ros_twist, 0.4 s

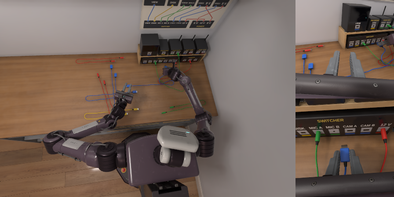R 686 -222 65, 70 4 -71, 6 -100 0, 19. L 500 102 186, 91 -36 -21, -37 -93 0, 21. Base. Camera 83 142 1149, 31 -16 -94, -12 -98 12

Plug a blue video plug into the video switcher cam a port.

right_twist: {linear: {x: 0.080, y: -0.029, z: -0.047}, angular: {x: 0.00, y: 0.01, z: -0.10}}
right_gripper: {position: 0.000}
left_twist: {linear: {x: 0.000, y: 0.000, z: 0.000}, angular: {x: 0.00, y: 0.00, z: 0.00}}
left_gripper: {position: 0.021}
cmd_vel: {linear: {x: 0.000, y: 0.000}, angular: {z: 0.000}}
